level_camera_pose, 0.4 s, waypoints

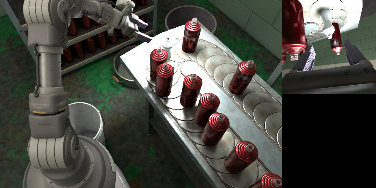R 8 772 816, 75 64 16, -20 -2 98, 76. Camera 1717, -2 84 54, 100 2 0
R502693454575564516480498598076

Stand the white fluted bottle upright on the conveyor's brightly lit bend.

R499689453575564516480499598076
